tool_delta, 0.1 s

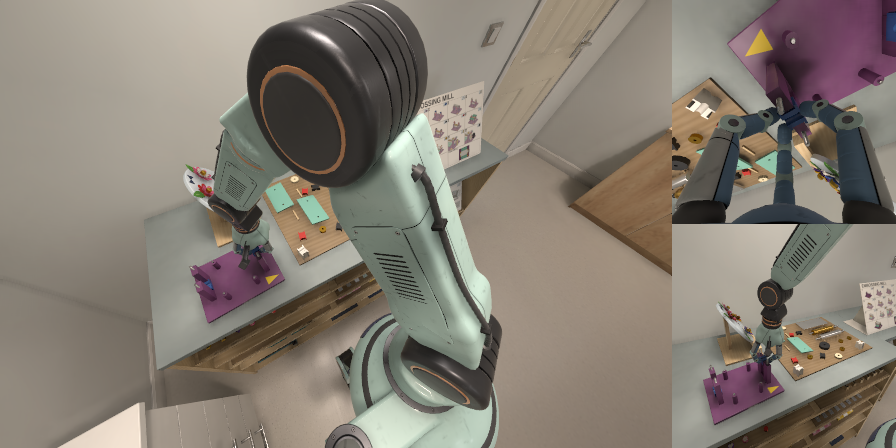R -231 587 324, -12 99 12, -87 -16 46, 21, tips 0 -13 147, 25 14 148, -12 8 147. Base. Camera 691, 0 82 57, 100 0 0

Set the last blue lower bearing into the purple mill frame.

R501497518499500500485t500501500i493496498m502501500
